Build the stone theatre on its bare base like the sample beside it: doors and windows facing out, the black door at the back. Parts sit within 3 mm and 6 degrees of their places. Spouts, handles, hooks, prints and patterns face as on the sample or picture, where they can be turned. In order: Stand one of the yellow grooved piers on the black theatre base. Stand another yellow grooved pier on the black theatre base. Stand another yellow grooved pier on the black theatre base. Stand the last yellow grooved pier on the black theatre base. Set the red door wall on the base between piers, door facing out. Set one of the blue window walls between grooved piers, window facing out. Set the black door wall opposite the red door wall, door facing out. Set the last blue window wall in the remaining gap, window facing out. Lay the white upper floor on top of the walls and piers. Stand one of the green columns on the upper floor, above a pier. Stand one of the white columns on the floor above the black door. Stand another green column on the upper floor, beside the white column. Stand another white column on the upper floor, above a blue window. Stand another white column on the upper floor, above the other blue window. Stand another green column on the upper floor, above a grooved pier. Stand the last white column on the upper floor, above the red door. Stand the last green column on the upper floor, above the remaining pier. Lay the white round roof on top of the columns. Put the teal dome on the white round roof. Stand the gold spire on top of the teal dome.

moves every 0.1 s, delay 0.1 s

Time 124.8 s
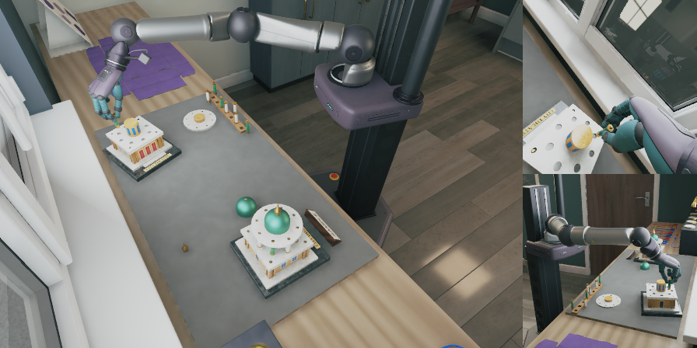C547 R392663461497600492444492418002t516539624i524556625m506555625r490542559l478541554e488623524

hold
hold
hold
hold
hold
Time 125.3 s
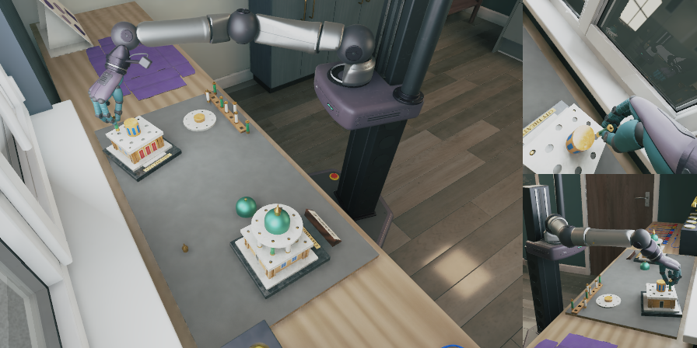C547 R392663461496600493444492418002t516539624i524556625m506555625r490542559l478541554e488623525

hold
R501499501
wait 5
R501500501
R501503501
R501505501
R501506501
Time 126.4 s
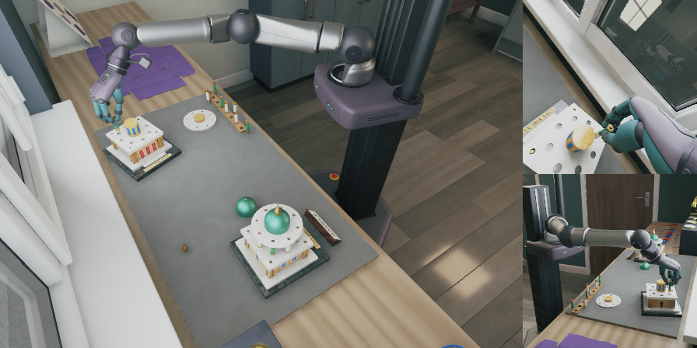C547 R392665461496600492444492418002t516539624i524556625m506555625r490542559l478541554e488624525

R501506501
R501507501
R502507501
R502507500
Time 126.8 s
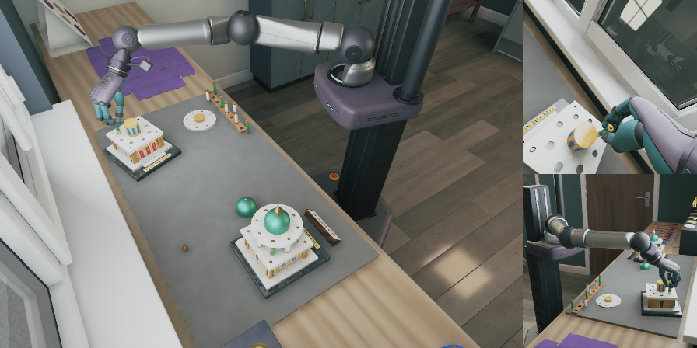C547 R392667461496600492444492418002t516539624i524556625m506555625r490542559l478541554e488625525

R501506500
hold
R501501500
hold
